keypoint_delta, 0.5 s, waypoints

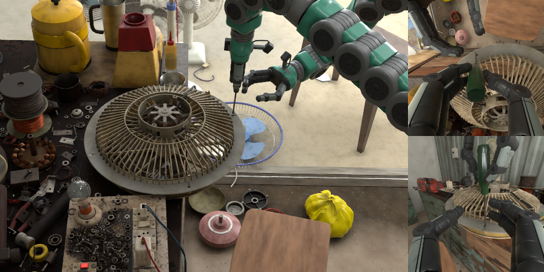R 166 1027 1309, -77 -1 -64, -64 -4 77, 40, tips 0 -29 145, 12 28 146, -12 27 147. L 114 974 1289, -3 100 5, -9 5 -99, 12, tips 0 17 145, 12 -14 146, -12 -10 146. Camera 1163, 2 67 74, 100 -3 0

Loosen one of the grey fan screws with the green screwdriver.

R500500500503500497497500504t500500500i500500500m500500500 L500501499500500511498501488t500482493i500516493m500513494
